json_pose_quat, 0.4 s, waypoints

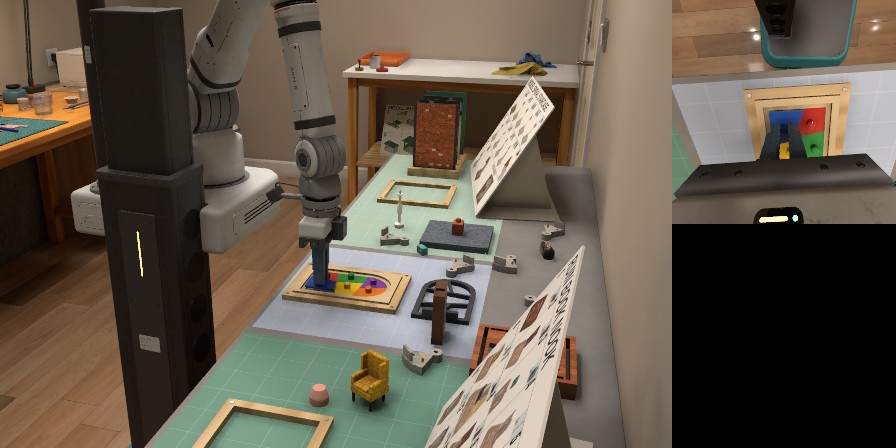R -123 -327 32, 0 1 -100, 100 10 0, 11. Base. Camera -1211 -774 580, 87 33 -36, 36 -93 0
{"arm": {"position": [-0.123, -0.327, 0.032], "rotation": [0.001, -0.671, -0.741, -0.002], "gripper": 0.011}, "base": [0.000, 0.000, 0.000]}

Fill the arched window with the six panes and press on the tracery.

{"arm": {"position": [-0.124, -0.328, 0.029], "rotation": [0.001, -0.670, -0.742, -0.002], "gripper": 0.000}}
